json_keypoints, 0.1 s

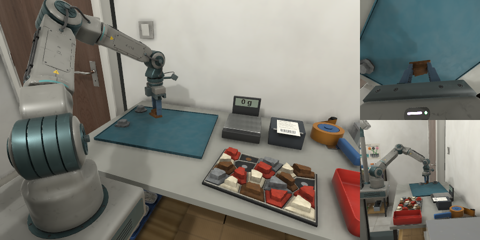R 603 53 84, 0 0 -100, -66 -75 0, 37. Base. Camera -179 -363 455, 84 33 -43, 36 -93 -1
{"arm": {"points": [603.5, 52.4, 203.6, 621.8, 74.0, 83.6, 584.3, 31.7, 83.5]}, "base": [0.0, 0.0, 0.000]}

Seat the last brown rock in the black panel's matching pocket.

{"arm": {"points": [584.6, -15.5, 210.0, 590.2, -7.0, 90.0, 578.1, -23.4, 90.0]}, "base": [0.2, 0.0, 0.000]}
